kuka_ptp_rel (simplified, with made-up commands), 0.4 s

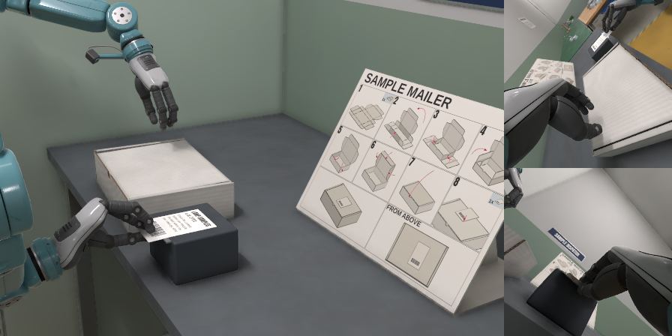R joints 4 35 -79 83 -96 -97 131, 321 -227 78, 91 -15 -37, 37 -6 93, 1, tips 15 38 125, 21 53 126, 4 55 125. L joints 69 28 -83 63 108 -50 -73, 547 107 137, 14 -5 -99, -1 100 -5, 31, tips 15 -24 125, 21 -70 126, 4 -70 126. Torso joints 372. Base. Camera -106 -1061 533, 57 74 -36, 79 -61 0

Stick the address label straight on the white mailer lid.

R: PTP_REL {A1 -0.10, A2 0.55, A3 0.03, A4 1.45, A5 -0.09, A6 0.06, A7 -0.90}
R: GRIP(0.0)
R: SET_thumb({thumb_x 1.9, thumb_y 14.7, thumb_z -7.5})
R: SET_index({index_x -1.6, index_y -17.6, index_z -6.0})
R: SET_middle({middle_x 0.0, middle_y -6.6, middle_z -2.6})
L: PTP_REL {A1 0.00, A2 0.06, A3 0.00, A4 0.09, A5 -0.01, A6 0.02, A7 0.03}
L: GRIP(31.2)
